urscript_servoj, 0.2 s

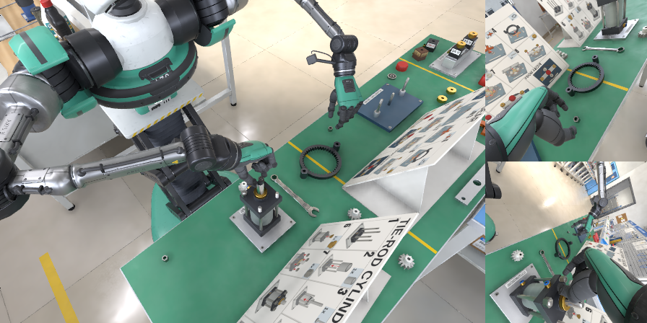R joints 105 39 -100 109 106 -43 -52, 460 26 152, 35 11 -93, -30 96 0, 8, tips 15 30 124, 15 64 126, 6 44 72, -10 40 64, -21 39 58. L joints 118 103 -126 113 101 -43 -23, 406 389 45, -6 -12 -99, -89 45 0, 21, tips 15 -21 124, 15 -72 125, 6 -43 73, -10 -40 66, -21 -39 59. Torso joints 234. Base. Camera 756 -223 733, -50 34 -80, 65 76 -8
servoj([1.8359, 0.6879, -1.7488, 1.9032, 1.8505, -0.7427, -0.9006]) # right
rq_move(233) # right
set_thumb([0.015, 0.030, 0.124]) # right
set_index([0.015, 0.064, 0.126]) # right
set_middle([0.006, 0.044, 0.072]) # right
set_ring([-0.010, 0.040, 0.064]) # right
set_little([-0.021, 0.039, 0.058]) # right
servoj([2.0533, 1.7942, -2.2069, 1.9637, 1.7572, -0.7529, -0.4016]) # left
rq_move(198) # left
set_thumb([0.015, -0.021, 0.124]) # left
set_index([0.015, -0.072, 0.125]) # left
set_middle([0.006, -0.043, 0.073]) # left
set_ring([-0.010, -0.040, 0.066]) # left
set_little([-0.021, -0.039, 0.059]) # left
set_torso([0.234])
set_base([0.000, 0.000, 0.0000])

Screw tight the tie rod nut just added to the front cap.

servoj([1.8272, 0.6861, -1.7402, 1.8946, 1.8660, -0.7533, -0.9306]) # right
set_thumb([0.014, 0.031, 0.125]) # right
set_index([0.015, 0.062, 0.126]) # right
set_middle([0.006, 0.043, 0.073]) # right
set_little([-0.021, 0.039, 0.059]) # right
rq_move(199) # left
set_thumb([0.015, -0.022, 0.124]) # left
set_base([0.000, 0.000, 0.0001])
